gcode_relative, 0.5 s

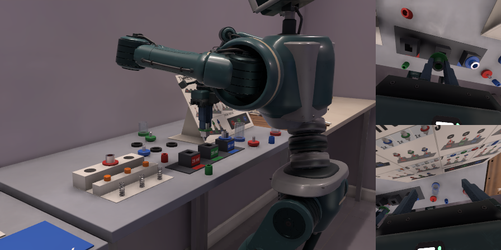R 419 -318 217, 0 0 -100, -1 -100 0, 110. L 304 5 122, 0 0 -100, -1 -100 0, 26. Base. Camera -394 1054 406, 58 -78 -22, -80 -59 0

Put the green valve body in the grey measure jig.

T2 G91 G1 X-3.6 Y-10.2 Z-8.8 A0.0 B0.0 C0.0 S0.3
